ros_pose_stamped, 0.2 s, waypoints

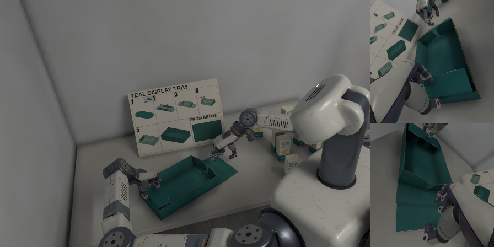R 614 -164 41, 3 7 -100, 50 86 8, 33, tips 15 14 109, 15 80 111, 6 44 74, -10 40 66, -22 39 59. L 639 175 67, 2 -3 -100, -27 96 -4, 22, tips 14 -21 124, 16 -70 123, 6 -45 63, -10 -43 56, -22 -42 51. Base. Camera -223 536 987, 70 -45 -56, -60 -80 -11
right_pose: {position: {x: 0.6143, y: -0.1639, z: 0.0415}, orientation: {x: 0.259, y: 0.965, z: 0.038, w: 0.007}}
right_gripper: {position: 0.0328}
right_thumb: {thumb_x: 0.0151, thumb_y: 0.0142, thumb_z: 0.1086}
right_index: {index_x: 0.0152, index_y: 0.0805, index_z: 0.1115}
right_middle: {middle_x: 0.0060, middle_y: 0.0436, middle_z: 0.0741}
right_ring: {ring_x: -0.0098, ring_y: 0.0400, ring_z: 0.0660}
right_little: {little_x: -0.0216, little_y: 0.0391, little_z: 0.0594}
left_pose: {position: {x: 0.6393, y: 0.1746, z: 0.0674}, orientation: {x: -0.137, y: 0.990, z: -0.017, w: 0.008}}
left_gripper: {position: 0.0215}
left_thumb: {thumb_x: 0.0140, thumb_y: -0.0211, thumb_z: 0.1242}
left_index: {index_x: 0.0158, index_y: -0.0703, index_z: 0.1234}
left_middle: {middle_x: 0.0063, middle_y: -0.0449, middle_z: 0.0629}
left_ring: {ring_x: -0.0099, ring_y: -0.0434, ring_z: 0.0558}
left_little: {little_x: -0.0220, little_y: -0.0418, little_z: 0.0508}
base: {forward: 0.0000, left: 0.0000, turn_left: 0.000}

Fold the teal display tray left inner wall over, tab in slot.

right_pose: {position: {x: 0.6311, y: -0.1747, z: 0.0211}, orientation: {x: 0.198, y: 0.979, z: 0.047, w: 0.008}}
right_gripper: {position: 0.0334}
right_thumb: {thumb_x: 0.0150, thumb_y: 0.0136, thumb_z: 0.1086}
right_index: {index_x: 0.0155, index_y: 0.0794, index_z: 0.1097}
right_middle: {middle_x: 0.0060, middle_y: 0.0437, middle_z: 0.0743}
right_ring: {ring_x: -0.0099, ring_y: 0.0400, ring_z: 0.0662}
right_little: {little_x: -0.0214, little_y: 0.0392, little_z: 0.0589}
left_pose: {position: {x: 0.6395, y: 0.1792, z: 0.0439}, orientation: {x: -0.138, y: 0.990, z: 0.000, w: 0.000}}
left_gripper: {position: 0.0066}
left_thumb: {thumb_x: 0.0161, thumb_y: -0.0381, thumb_z: 0.1212}
left_index: {index_x: 0.0168, index_y: -0.0593, index_z: 0.1223}
left_middle: {middle_x: 0.0063, middle_y: -0.0446, middle_z: 0.0636}
left_ring: {ring_x: -0.0099, ring_y: -0.0435, ring_z: 0.0555}
left_little: {little_x: -0.0216, little_y: -0.0418, little_z: 0.0509}
